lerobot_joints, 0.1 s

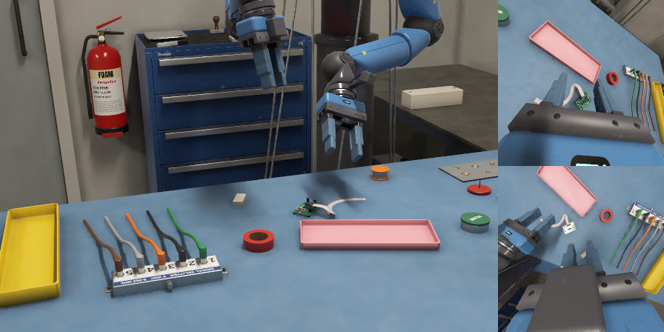R joints -40 30 92 11 -105 -42, 485 176 277, 9 31 -95, 99 -8 7, 22. L joints -12 -30 117 -46 -54 -91, 390 279 128, 66 45 -60, 72 -60 35, 51. Torso joints 786. Camera 1435 853 525, -74 -58 -34, -61 79 -3
{"right_j1.pos": -40.0, "right_j2.pos": 29.9, "right_j3.pos": 91.7, "right_j4.pos": 10.7, "right_j5.pos": -105.5, "right_j6.pos": -42.0, "right_grip.pos": 24, "left_j1.pos": -12.5, "left_j2.pos": -29.9, "left_j3.pos": 116.6, "left_j4.pos": -45.6, "left_j5.pos": -54.2, "left_j6.pos": -90.7, "left_grip.pos": 55, "t1.pos": 786.2}

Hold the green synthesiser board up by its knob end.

{"right_j1.pos": -39.9, "right_j2.pos": 29.9, "right_j3.pos": 91.7, "right_j4.pos": 10.7, "right_j5.pos": -105.5, "right_j6.pos": -41.9, "right_grip.pos": 24, "left_j1.pos": -12.9, "left_j2.pos": -31.7, "left_j3.pos": 114.8, "left_j4.pos": -47.7, "left_j5.pos": -44.0, "left_j6.pos": -100.2, "left_grip.pos": 55, "t1.pos": 786.2}
